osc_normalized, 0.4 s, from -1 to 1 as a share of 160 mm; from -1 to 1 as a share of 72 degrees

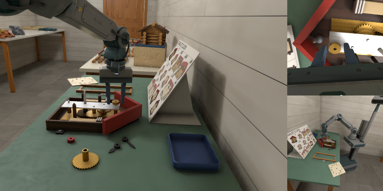R 643 18 894, 0 1 -100, -97 26 0, 39. Base. Camera 414 -680 1186, 41 84 -35, 91 -42 5

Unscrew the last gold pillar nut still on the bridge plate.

[0.001, 0.000, 0.002, -0.003, 0.001, -0.682, 0.29, 0.000, 0.000, 0.000]
